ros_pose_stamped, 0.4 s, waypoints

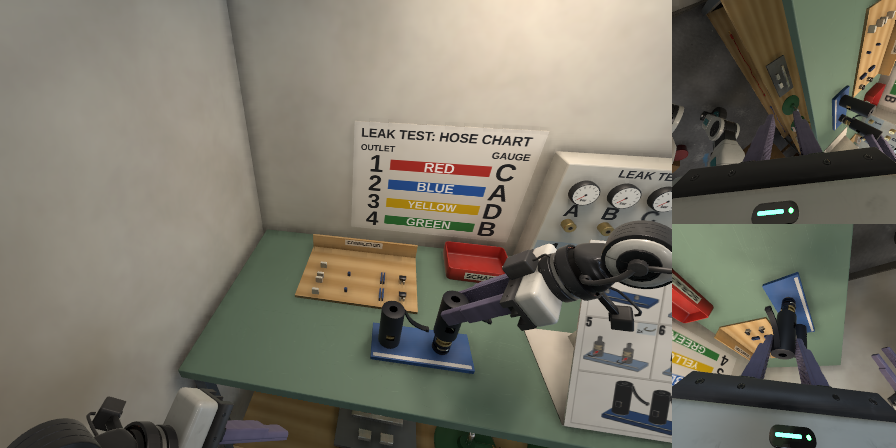R 462 -307 131, 49 39 -78, -63 78 0, 42. L 354 26 47, 20 -60 -78, 68 -49 55, 35. Base. Camera 156 -20 553, 80 -19 -56, -23 -97 0
right_pose: {position: {x: 0.4623, y: -0.3070, z: 0.1310}, orientation: {x: -0.314, y: 0.890, z: 0.110, w: 0.312}}
right_gripper: {position: 0.0415}
left_pose: {position: {x: 0.3540, y: 0.0263, z: 0.0470}, orientation: {x: 0.862, y: 0.382, z: -0.029, w: 0.333}}
left_gripper: {position: 0.0346}
base: {forward: 0.0000, left: 0.0000, turn_left: 0.000}

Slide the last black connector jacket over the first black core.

right_pose: {position: {x: 0.4623, y: -0.3070, z: 0.1270}, orientation: {x: -0.311, y: 0.893, z: 0.109, w: 0.307}}
right_gripper: {position: 0.0316}
left_pose: {position: {x: 0.3540, y: 0.0260, z: 0.0471}, orientation: {x: 0.862, y: 0.382, z: -0.029, w: 0.333}}
